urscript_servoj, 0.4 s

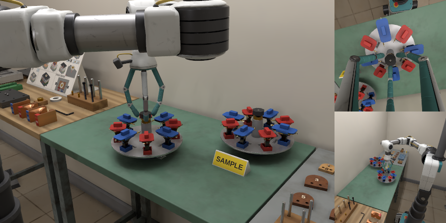R joints 96 51 -92 114 -89 90 -170, 437 -151 129, 0 0 -100, 60 80 0, 41, tips 0 -27 200, 24 13 200, -23 14 199. Torso joints 325. Base. Camera -133 -880 496, 63 69 -36, 73 -68 -3
servoj([1.6707, 0.8868, -1.6040, 1.9888, -1.5448, 1.5626, -2.9694])
rq_move(195)
set_thumb([0.000, -0.027, 0.200])
set_index([0.024, 0.013, 0.200])
set_middle([-0.023, 0.014, 0.199])
set_torso([0.325])
set_base([0.000, 0.000, 0.0000])

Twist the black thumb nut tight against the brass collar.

servoj([1.6693, 0.8876, -1.6026, 1.9881, -1.5438, 1.5623, -2.9411])
rq_move(204)
set_thumb([0.000, -0.023, 0.200])
set_index([0.020, 0.012, 0.200])
set_middle([-0.020, 0.011, 0.199])
set_base([0.000, 0.000, -0.0001])
